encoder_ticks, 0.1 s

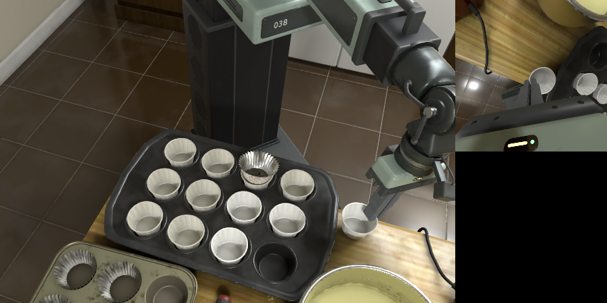R joints 8 48 -11 -90 -3, 608 -122 52, -2 -18 -98, -8 -98 18, 3. Torso joints 713. Camera 846 -535 729, -56 27 -78, 44 90 0
2135,48,1928,1026,2017,3,713

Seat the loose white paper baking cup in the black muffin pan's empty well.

2134,48,1927,1025,2018,0,741
